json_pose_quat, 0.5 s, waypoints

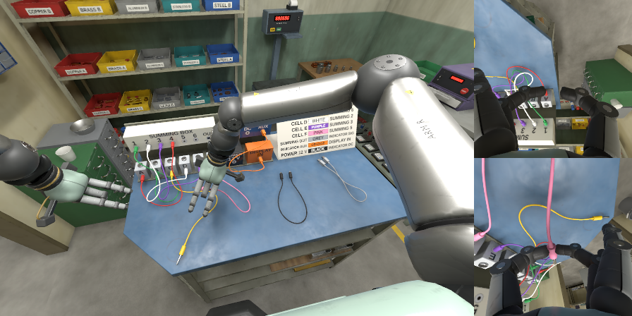R 503 21 983, -2 32 -95, -93 34 14, 7, tips 0 -15 128, 23 83 143, 0 10 131, -23 84 142. L 491 342 1037, 21 -5 -98, 18 98 -1, 20, tips 0 20 129, 23 -103 129, 0 -18 130, -23 -102 129. Base. Camera 134 -13 1516, 68 -13 -72, -19 -98 0
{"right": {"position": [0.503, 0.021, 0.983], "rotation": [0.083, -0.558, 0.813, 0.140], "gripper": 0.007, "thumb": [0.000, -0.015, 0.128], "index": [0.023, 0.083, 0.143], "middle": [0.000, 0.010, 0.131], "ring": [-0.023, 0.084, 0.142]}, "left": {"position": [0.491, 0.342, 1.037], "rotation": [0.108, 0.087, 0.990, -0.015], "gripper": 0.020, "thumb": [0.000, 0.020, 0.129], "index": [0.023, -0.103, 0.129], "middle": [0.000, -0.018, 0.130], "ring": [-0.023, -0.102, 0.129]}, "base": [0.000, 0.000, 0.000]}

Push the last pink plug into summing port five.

{"right": {"position": [0.593, 0.062, 1.003], "rotation": [0.134, -0.242, 0.947, 0.162], "gripper": 0.000, "thumb": [0.000, 0.002, 0.118], "index": [0.023, 0.079, 0.144], "middle": [0.000, -0.016, 0.111], "ring": [-0.023, 0.078, 0.145]}, "left": {"position": [0.492, 0.342, 1.037], "gripper": 0.021, "index": [0.023, -0.102, 0.130]}}
